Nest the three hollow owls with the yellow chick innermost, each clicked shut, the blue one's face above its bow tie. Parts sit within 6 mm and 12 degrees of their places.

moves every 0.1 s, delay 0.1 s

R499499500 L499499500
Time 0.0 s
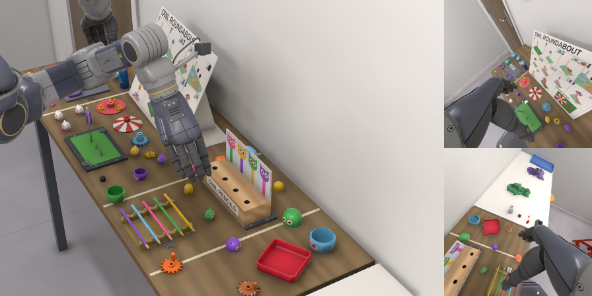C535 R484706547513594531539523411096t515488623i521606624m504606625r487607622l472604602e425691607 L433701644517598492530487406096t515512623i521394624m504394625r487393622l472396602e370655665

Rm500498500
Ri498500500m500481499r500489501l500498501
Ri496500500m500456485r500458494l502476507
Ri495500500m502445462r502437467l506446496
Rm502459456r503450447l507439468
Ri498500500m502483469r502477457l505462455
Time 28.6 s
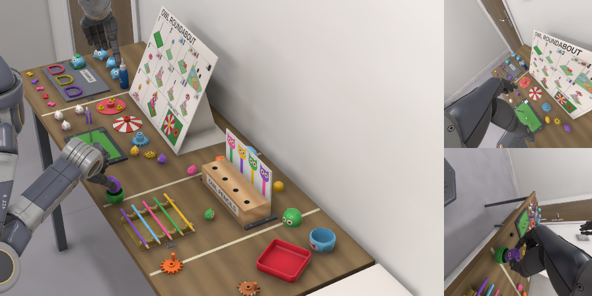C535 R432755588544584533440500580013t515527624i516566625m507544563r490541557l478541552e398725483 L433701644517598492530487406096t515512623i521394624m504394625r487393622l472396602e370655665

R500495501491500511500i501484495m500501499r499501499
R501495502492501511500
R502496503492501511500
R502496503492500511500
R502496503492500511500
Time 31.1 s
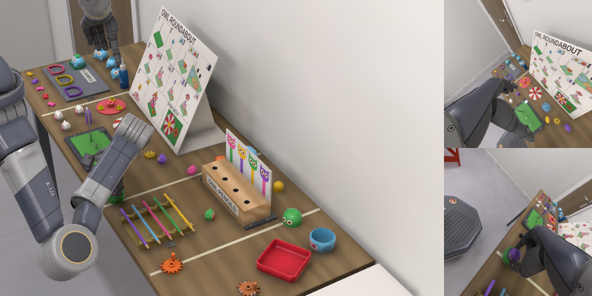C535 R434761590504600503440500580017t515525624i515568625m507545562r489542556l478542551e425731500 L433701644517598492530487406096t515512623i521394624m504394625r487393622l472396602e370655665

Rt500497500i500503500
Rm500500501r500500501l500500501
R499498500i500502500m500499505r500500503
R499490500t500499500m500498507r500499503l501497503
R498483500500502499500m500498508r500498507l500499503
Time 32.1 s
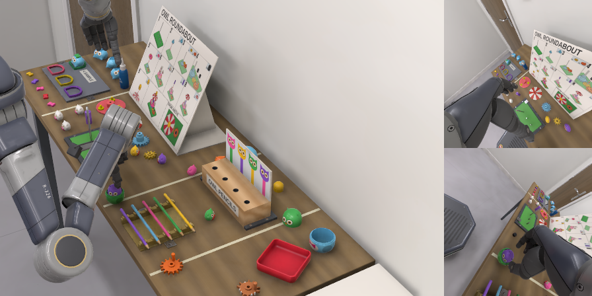C535 R434755590511599503452502588021t515522624i515572625m507543573r490540565l479539559e421735503 L433701644517598492530487406096t515512623i521394624m504394625r487393622l472396602e370655665

Re481525526
Re482522527
R498499500e483519527
Re484517527
Re485514527
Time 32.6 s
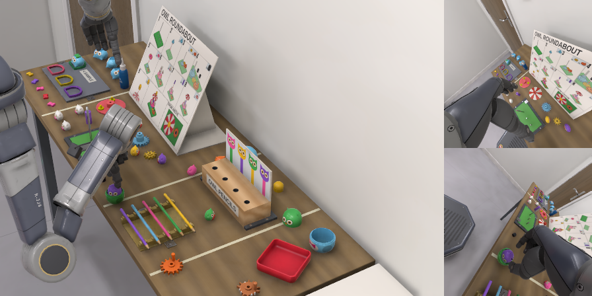C535 R434754590510599503452502588021t515522624i515572625m507543574r490540566l479539559e410747517 L433701644517598492530487406096t515512623i521394624m504394625r487393622l472396602e370655665

Re486512525
Re488509523
Rt500498500i500502500e489507521
R500496501500508496500t500493500i500507500
R501492502500519492500t500493500i500507500e478506516
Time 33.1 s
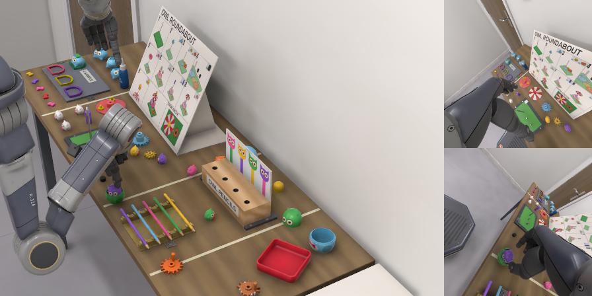C535 R434754590512599503456503590024t515520624i515574625m507543574r490540566l479539559e402752529 L433701644517598492530487406096t515512623i521394624m504394625r487393622l472396602e370655665

R503489503500525490500e473506518
R505490504501526489500e471505519
R508492505501525489500e468503521
R509493504501526489500e465501523
R509494503500526489500e460497523
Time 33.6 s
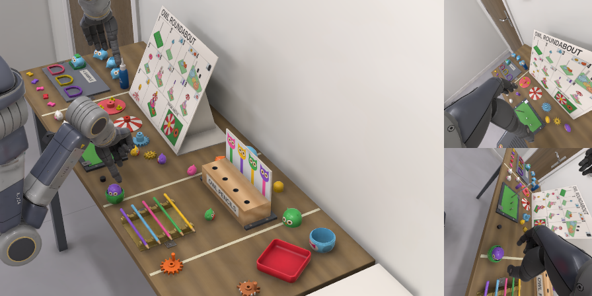C535 R439749592530595493503506600031t515515624i515579625m507543574r490540566l479539559e384754540 L433701644517598492530487406096t515512623i521394624m504394625r487393622l472396602e370655665

R510495502500526488500e456494524
R510496501501524489500e452489525
R510497499501521490500e453485526
R513497496500516493500e475489520
R518497493501511497500e505500510
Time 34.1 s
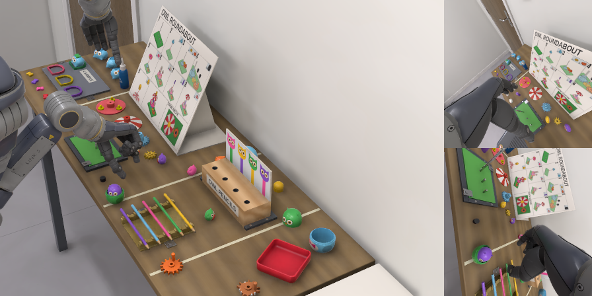C535 R446747591540589479546500589032t515515624i515579625m507543574r490540566l479539559e363749553 L433701644517598492530487406096t515512623i521394624m504394625r487393622l472396602e370655665

R520498491502506500500e525508500
R518499491502503502500e534511490
R516499491502502502500e537510482
R514499491501501502500e529506488
R513500490501501502500e516502505
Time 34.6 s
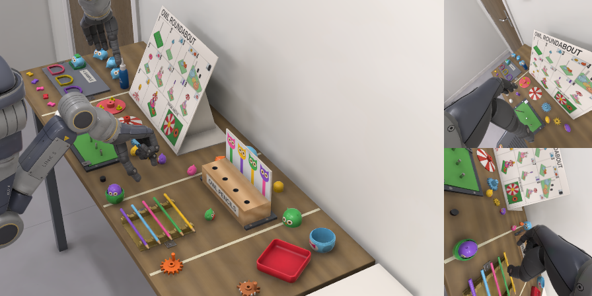C535 R455747587536591480550499586032t515515624i515579625m507543574r490540566l479539559e379754549 L433701644517598492530487406096t515512623i521394624m504394625r487393622l472396602e370655665

R515500490502502502500e504497525
R520499488502502503500
R526498486503503503500
R530497483503503503500
R535498480503504504500
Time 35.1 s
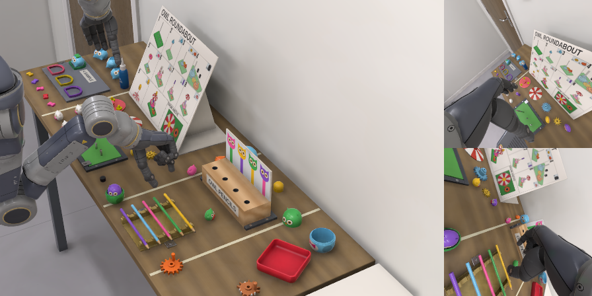C535 R467746580530594482554499584032t515515624i515579625m507543574r490540566l479539559e386749570 L433701644517598492530487406096t515512623i521394624m504394625r487393622l472396602e370655665

R542498476504505505500
R546497473505505506500e559474533
R548497472505506506500e562472522
R548497472505506506500e560473508
R547497472505506506500e556474498
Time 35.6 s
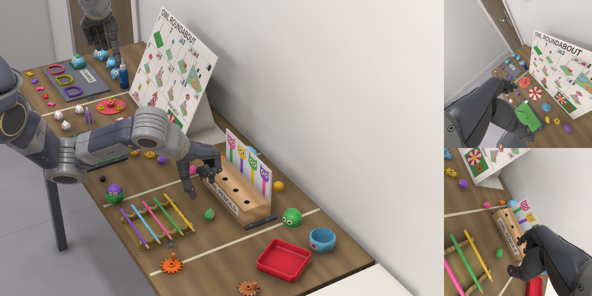C535 R492746567517598489561498579032t515515624i515579625m507543574r490540566l479539559e417736584 L433701644517598492530487406096t515512623i521394624m504394625r487393622l472396602e370655665

R546497472504506505500e551474491
R544498474504505505500e546475487
R542499479504505505500e540476484
R540499485504505505500e533477484
R536499492504504504500
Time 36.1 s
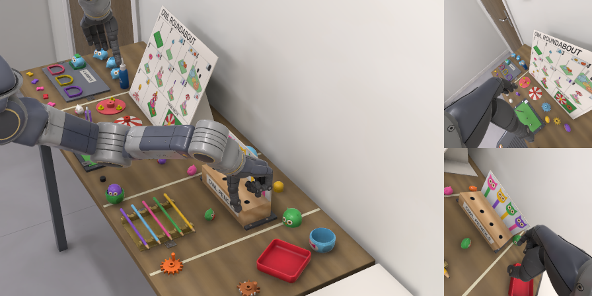C535 R516745555506600496568499573032t515515624i515579625m507543574r490540566l479539559e442721577 L433701644517598492530487406096t515512623i521394624m504394625r487393622l472396602e370655665

R531500499503504503500
R527500507502504503500
R523501514502503502500
R521502521502502501500
R520504527
